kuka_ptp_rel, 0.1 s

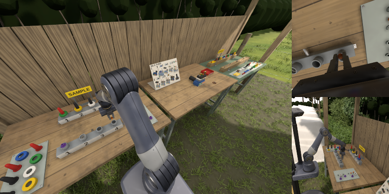R joints -10 40 83 0 57 11, 530 82 966, 0 -1 -100, -1 -100 1, 16. Torso joints 546. Base. Camera 11 108 1579, 62 -41 -67, -55 -84 0

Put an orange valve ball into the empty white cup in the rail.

PTP_REL {A1 -2.72, A2 0.24, A3 -0.86, A4 0.01, A5 0.63, A6 2.71}
GRIP(10.5)
